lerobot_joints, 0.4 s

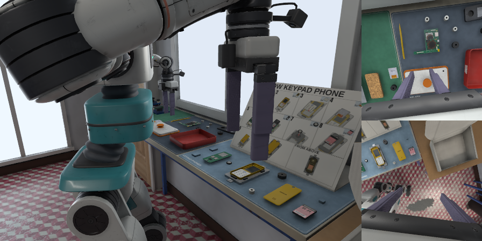R joints 118 89 -95 123 -77 109 -144, 312 -400 1033, 0 0 -100, 0 -100 0, 128. L joints 85 120 -100 131 -97 78 -139, 204 480 864, 0 -1 -100, 49 -87 1, 51. Torso joints 356. Base. Camera 172 -805 1187, 7 96 -28, 100 -8 -3
{"right_j1.pos": 118.1, "right_j2.pos": 89.2, "right_j3.pos": -95.1, "right_j4.pos": 123.0, "right_j5.pos": -76.7, "right_j6.pos": 108.8, "right_j7.pos": -144.0, "right_grip.pos": 100, "left_j1.pos": 85.2, "left_j2.pos": 120.0, "left_j3.pos": -100.0, "left_j4.pos": 130.7, "left_j5.pos": -97.3, "left_j6.pos": 77.5, "left_j7.pos": -139.1, "left_grip.pos": 40, "t1.pos": 356.2, "forward.pos": 0.0, "left.pos": 0.0, "turn_left.pos": 0.0}

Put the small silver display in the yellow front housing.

{"right_j1.pos": 118.1, "right_j2.pos": 89.1, "right_j3.pos": -95.1, "right_j4.pos": 123.0, "right_j5.pos": -76.7, "right_j6.pos": 108.8, "right_j7.pos": -144.0, "right_grip.pos": 100, "left_j1.pos": 84.6, "left_j2.pos": 129.3, "left_j3.pos": -101.9, "left_j4.pos": 118.2, "left_j5.pos": -94.8, "left_j6.pos": 74.3, "left_j7.pos": -161.2, "left_grip.pos": 40, "t1.pos": 356.3, "forward.pos": -0.1, "left.pos": 0.0, "turn_left.pos": 0.0}
